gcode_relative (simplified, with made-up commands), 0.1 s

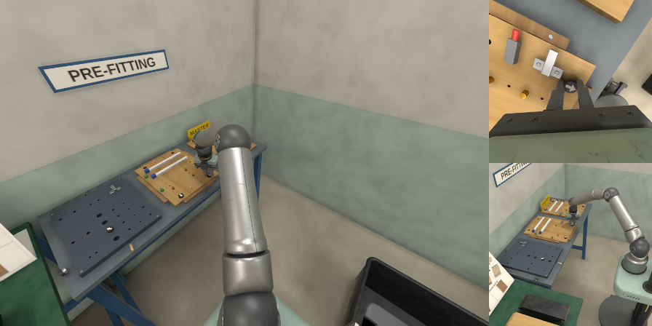R 584 -355 10, 4 -6 -100, -86 -50 0, 22. Base. Camera -15 84 674, 49 -60 -63, -78 -63 0

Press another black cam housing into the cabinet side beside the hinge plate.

G91 G1 X0.6 Y-0.8 Z2.0 A0.0 B0.0 C0.0 S0.0
